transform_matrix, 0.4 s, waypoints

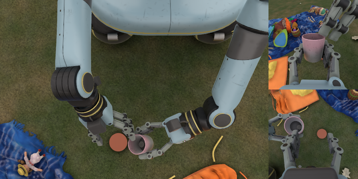R 519 -150 203, 41 32 -85, 26 -94 -23, 75. L 540 -88 177, 35 -85 -39, -94 -32 -14, 46. Camera 560 -99 888, -24 0 -97, 0 100 0
right matrix: 0.876 0.255 0.410 0.519 0.124 -0.940 0.319 -0.150 0.467 -0.228 -0.854 0.203; gripper: 0.075
left matrix: 0.006 -0.938 0.347 0.540 -0.410 -0.319 -0.855 -0.088 0.912 -0.137 -0.386 0.177; gripper: 0.046

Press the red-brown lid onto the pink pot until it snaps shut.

right matrix: 0.869 0.215 0.446 0.515 0.182 -0.976 0.116 -0.172 0.461 -0.020 -0.887 0.109; gripper: 0.044
left matrix: 0.005 -0.939 0.343 0.540 -0.397 -0.317 -0.861 -0.090 0.918 -0.132 -0.375 0.181; gripper: 0.036
